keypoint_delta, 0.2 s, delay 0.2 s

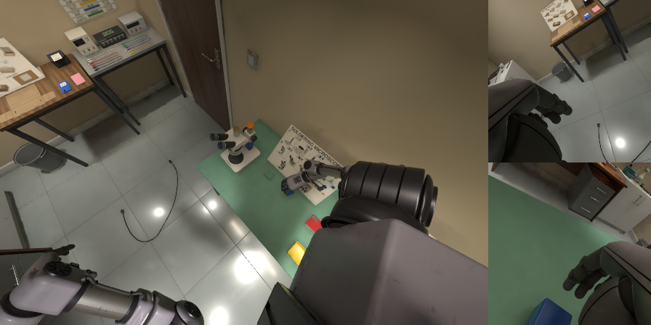R 279 982 269, -1 100 0, -96 0 -29, 60, tips 15 9 124, 24 84 126, 5 85 125, -14 85 121, -36 84 110. L -482 571 -63, 0 100 0, 84 0 -54, 96, tips 15 12 123, 26 -105 124, 5 -106 125, -16 -106 122, -40 -102 103. Base. Head -57 66. Camera 1057, 0 91 41, 100 0 0

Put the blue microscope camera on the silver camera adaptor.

R500521500505499502496500499t500500500i500500500m500500500r500500500l500500500 L500500500 B500500500
